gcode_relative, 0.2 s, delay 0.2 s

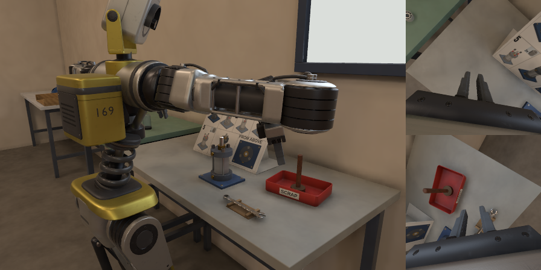R 341 -312 180, 28 -9 -96, -76 -63 -17, 28. L 414 375 197, 37 16 -91, 39 -92 0, 16. Base. Camera -364 -765 473, 64 72 -26, 74 -67 -2

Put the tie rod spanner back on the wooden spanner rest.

T1 G91 G1 X-1.0 Y-1.1 Z2.2 A-0.2 B-0.3 C0.7 S28.3
